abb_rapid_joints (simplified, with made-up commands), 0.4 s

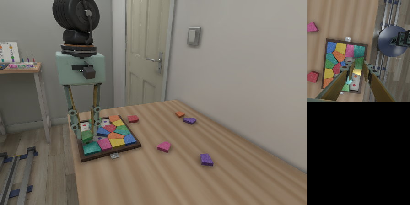R joints -26 37 134 2 9 114, 520 237 59, 0 0 -100, -100 0 0, 33. Torso joints 154. Camera 470 -277 356, 47 81 -37, 88 -48 7
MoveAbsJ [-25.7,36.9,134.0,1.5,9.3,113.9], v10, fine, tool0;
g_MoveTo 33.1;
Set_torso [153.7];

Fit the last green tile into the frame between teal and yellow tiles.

MoveAbsJ [-25.7,38.0,134.1,1.5,8.1,113.9], v30, fine, tool0;
g_MoveTo 29.9;
